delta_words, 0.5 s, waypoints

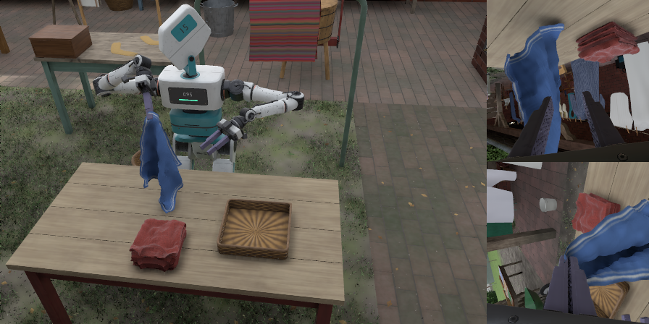R -412 878 1487, 18 59 -79, 9 79 61, 2. L -199 1080 1533, -74 33 -59, 63 0 -78, 45. Base. Camera 2106, -2 60 80, 100 3 0

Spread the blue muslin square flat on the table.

R right 0 tipaway 0 close 1 L right 12 down 42 away 6 tipnear 1 cw 3 tipleft 1 B500500500
